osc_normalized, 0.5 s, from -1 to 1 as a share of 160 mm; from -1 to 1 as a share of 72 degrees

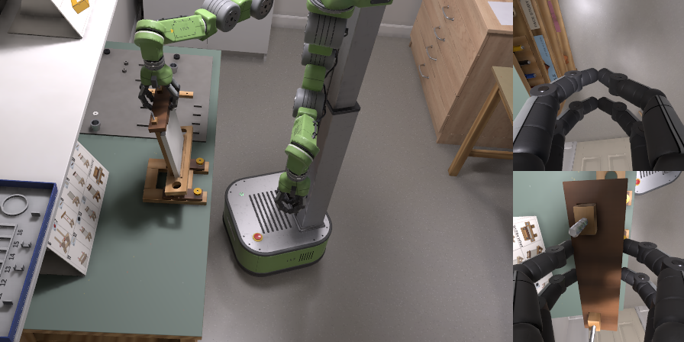R 560 138 366, -9 3 -100, -94 31 10, 45, tips 19 -30 146, 18 31 146, -18 31 146, -18 -30 146. L 240 502 206, 0 0 -100, -88 47 0, 0, tips 19 6 146, 18 -7 146, -18 -7 146, -18 6 146. Base. Camera 787 1432 1579, -27 -60 -76, -95 30 10

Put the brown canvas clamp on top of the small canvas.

[-0.024, 0.009, -0.111, 0.000, 0.000, 0.000, 0.52, 0.000, 0.000, 0.000, 0.000, 0.000, 0.000, 0.000, 0.000, 0.000, 0.000, 0.000, 0.000, 0.000, 0.000, 0.000, 0.000, 0.000, 0.000, 1.00, 0.000, 0.000, 0.000, 0.000, 0.000, 0.000, 0.000, 0.000, 0.000, 0.000, 0.000, 0.000, 0.000, 0.000, 0.000]
